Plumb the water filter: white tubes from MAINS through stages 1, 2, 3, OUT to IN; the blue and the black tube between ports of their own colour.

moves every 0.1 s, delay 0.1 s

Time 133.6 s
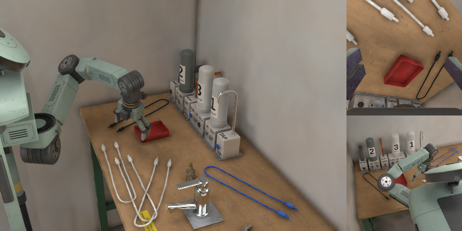C531 R460703572494595531417478551120e401661616

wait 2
R499502498498500500500
R497504495496500501500e496500501
R495507492493501501500e493501502
R494509488490501501500e489502503
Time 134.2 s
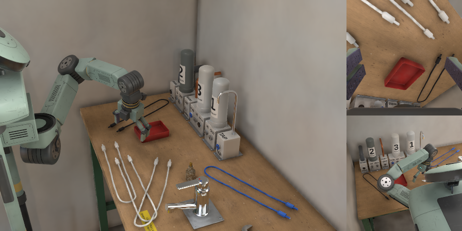C531 R459704571493596528417479551120e400661616

R492511485486500502500e486504504
R491511481483500502500e484505505
R489510476480500501500e481507506
R489508471477499501500e478507506
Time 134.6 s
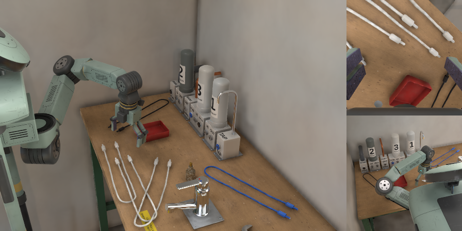C531 R456708564491599508418488556120e395662618

R489505467474497501500e474506505
R490499464471495500500e471508505
R492493461468493498500e468510504
R495485460466491497500e464511504
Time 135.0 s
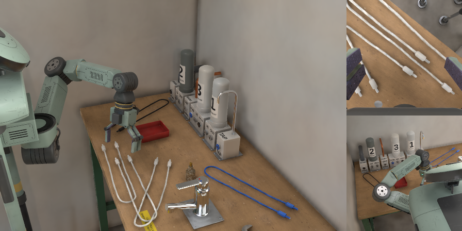C531 R451710550491595471415508552120e385665619

R500476462465488496500e463510502
R506467466464485494500e461511500
R513459473463481493500e459513498
R520451484462477493500e457513495
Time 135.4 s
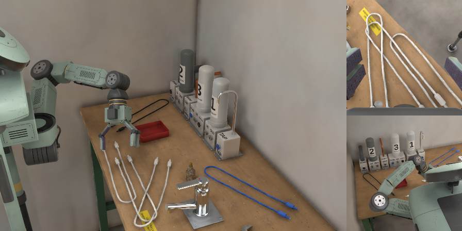C531 R452699535507570429410534525120e371668620

R526445498462473493500e456515493
R531442514461469493500e453515490
R533445532463466493500e454515487
R533448551464462495500e453516484
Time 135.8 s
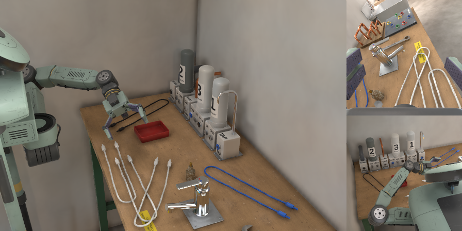C531 R463677536544525413415542469120e353673617

R529454567466460496500e456519483
R522461577468460497500e461521483
R515467582470462498500e468523486
R507473582471464500500e476527490
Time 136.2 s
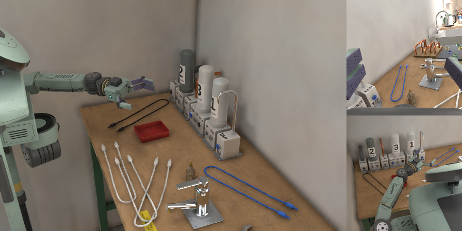C531 R474659563584488447450517415120e336679610

R499482575474468502500e482529494
R492494569474471506500e486533496
R488507560476476510500e491532498
R488523550476480515500e496528500
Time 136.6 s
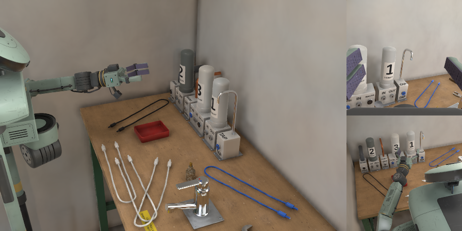C531 R472654596599485498494477403120e326692606

R490533540477483518500e500519502
R493539532477485521500e505505504
R496541526477486523500e511494508
R497540521478485524500e515485511
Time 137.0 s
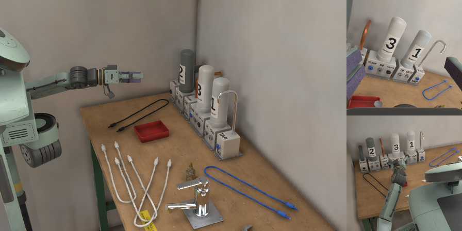C531 R469667609598511518521452415120e327697607

R495536518480484523500e517479511
R492532514482484521500e516477509
R488529512484483520500e516477508
R485525509486483519500e517478507
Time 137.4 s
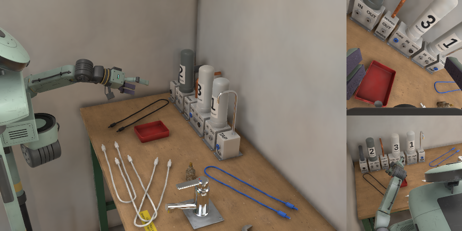C531 R466683616581550531558443441120e335688612

R483519507489484518500e517478506
R481516504490485516500e516482505
R481512503492486515500e516484505
R481509502493486514500e515484504
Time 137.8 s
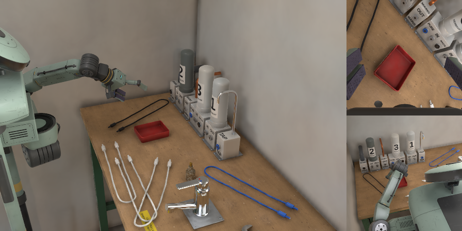C531 R460689618562569537578450461120e339682613

R483506501495488512500e513486503
R484504499496489510500e510488502
R486503500497491508500e508490501
R488501499498493507500e507492501
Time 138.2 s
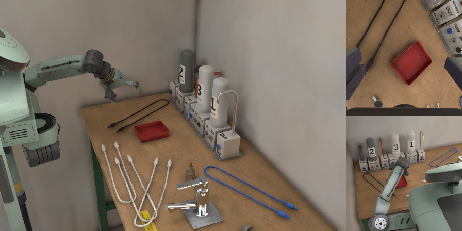C531 R452692619542581541591463480120e345676615

R490501499498494506500e507493501
R493500499499496504500e504495500
R496500500500497503500e504497501
R498500500500499501500e502499500
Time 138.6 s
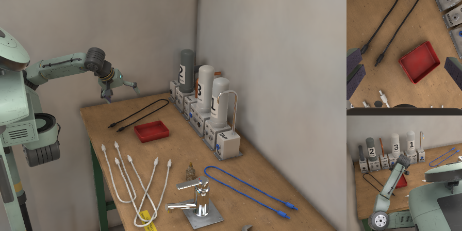C531 R449692618535584542594468486120e347674615

R500500500
hold
hold
B500498500
B498492500
